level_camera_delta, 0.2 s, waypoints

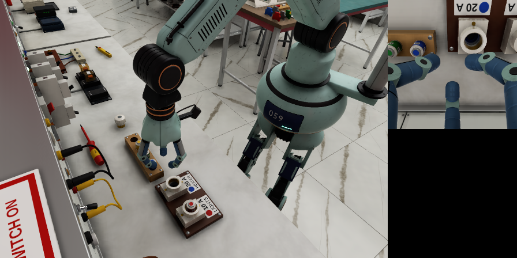R -53 489 430, 0 100 1, 5 1 -100, 34, tips 0 -24 147, 21 13 146, -22 13 147. Base. Camera 607, 3 67 75, 100 -5 0

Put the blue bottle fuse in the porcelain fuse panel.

R476502530500500500499t500501499i501501500m500500500
